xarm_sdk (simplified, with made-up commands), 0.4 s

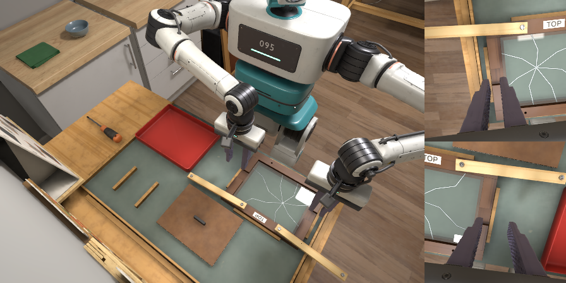R 410 80 92, 1 1 -100, 4 -100 -1, 42. L 409 343 92, 0 -2 -100, 4 -100 2, 17. Base. Camera 800 295 798, -46 -37 -81, -59 80 -2
right.set_servo_cartesian([409.8, 80.2, 92.2, -179.2, -0.5, 2.5])
right.set_gripper_position(279)
left.set_servo_cartesian([409.3, 342.8, 91.9, 179.1, -0.2, 2.4])
left.set_gripper_position(113)
base.move(0.0, 0.0, 0.0)

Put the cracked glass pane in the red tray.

right.set_servo_cartesian([405.9, 82.3, 92.3, -179.0, -0.1, 0.0])
left.set_servo_cartesian([405.0, 346.5, 92.6, 179.1, -0.2, 0.4])
